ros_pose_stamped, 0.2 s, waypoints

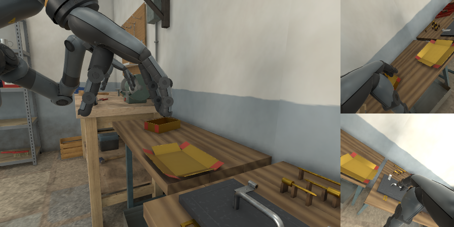R 510 -297 226, 0 0 -100, 100 0 0, 96, tips 17 -13 122, 29 106 124, 6 107 125, -18 107 121. L 491 222 233, 0 0 -100, -100 0 0, 96, tips 17 13 122, 29 -106 123, 6 -107 125, -18 -107 121. Base. Camera 505 -600 272, 25 95 -18, 97 -25 1
right_pose: {position: {x: 0.5103, y: -0.2966, z: 0.2263}, orientation: {x: -0.707, y: -0.707, z: 0.000, w: 0.001}}
right_gripper: {position: 0.0960}
right_thumb: {thumb_x: 0.0168, thumb_y: -0.0127, thumb_z: 0.1219}
right_index: {index_x: 0.0291, index_y: 0.1059, index_z: 0.1235}
right_middle: {middle_x: 0.0056, middle_y: 0.1070, middle_z: 0.1246}
right_ring: {ring_x: -0.0180, ring_y: 0.1068, ring_z: 0.1211}
left_pose: {position: {x: 0.4913, y: 0.2222, z: 0.2327}, orientation: {x: 0.707, y: -0.707, z: 0.000, w: 0.000}}
left_gripper: {position: 0.0960}
left_thumb: {thumb_x: 0.0169, thumb_y: 0.0127, thumb_z: 0.1219}
left_index: {index_x: 0.0291, index_y: -0.1060, index_z: 0.1235}
left_middle: {middle_x: 0.0056, middle_y: -0.1069, middle_z: 0.1246}
left_ring: {ring_x: -0.0180, ring_y: -0.1070, ring_z: 0.1210}
base: {forward: 0.0000, left: 0.0000, turn_left: 0.000}

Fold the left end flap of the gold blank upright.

right_pose: {position: {x: 0.5123, y: -0.2967, z: 0.2256}, orientation: {x: -0.707, y: -0.707, z: 0.000, w: 0.000}}
left_pose: {position: {x: 0.4932, y: 0.2222, z: 0.2319}, orientation: {x: 0.707, y: -0.707, z: 0.000, w: 0.000}}
base: {forward: 0.0459, left: 0.0000, turn_left: 0.000}
